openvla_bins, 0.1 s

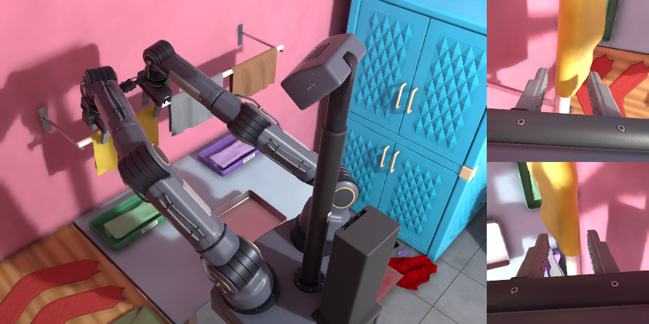R -287 -168 1512, -25 55 79, -66 -70 28, 44. L -418 -84 1411, -25 55 80, 66 70 -27, 46. Base. Camera 1351, 2 -76 -65

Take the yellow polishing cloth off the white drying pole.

127 129 130 128 128 128 101 127 129 130 128 128 128 106 128 128 128
